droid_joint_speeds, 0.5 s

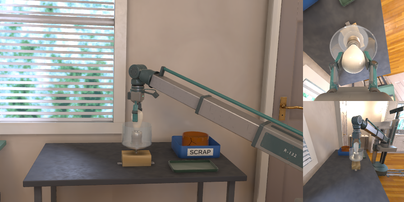R joints 44 108 248 248 0 -108 -22, 701 -633 232, 0 0 -100, 37 93 0, 54. Torso joints 447. Base. Camera 873 1011 561, -14 -98 -15, -99 14 3

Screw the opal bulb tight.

[0.00, 0.00, -0.001, -0.001, 0.00, 0.01, 2.25, 0.52, 0.000, 0.000, 0.000, 0.000]
